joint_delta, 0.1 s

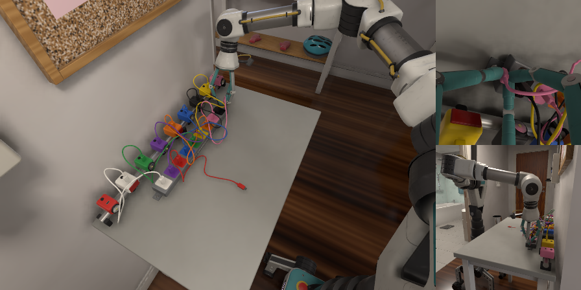R joints 109 60 -115 80 116 -75 -75, 618 -423 40, -3 30 -95, 2 96 30, 2, tips 0 -13 197, 3 2 195, -3 2 195. Torso joints 280. Base. Camera 277 201 681, 32 -53 -79, -88 -47 -4

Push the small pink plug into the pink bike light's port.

R504500501489505491491528t500527489i475485486m525485486 B500500500
